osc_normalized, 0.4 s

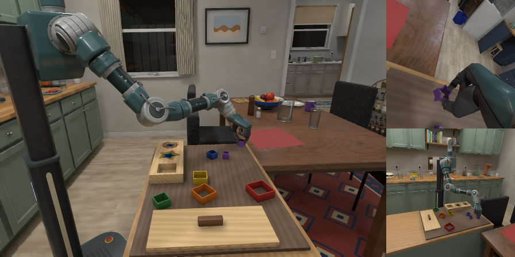R 610 -443 92, 1 -1 -100, 54 -84 1, 9, tips 15 29 124, 15 63 125, 6 44 65, -9 41 57, -21 40 53. Base. Camera -205 -971 492, 65 68 -34, 72 -70 -2

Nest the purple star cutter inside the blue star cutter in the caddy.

[-0.479, 0.285, 0.051, -0.002, -0.001, -0.014, 1.00, 0.000, 0.000, 0.000, 0.000, 0.000, 0.000, 0.001, 0.007, -0.013, -0.006, 0.005, -0.004, -0.003, 0.005, -0.006, 0.000, 0.000, 0.000]
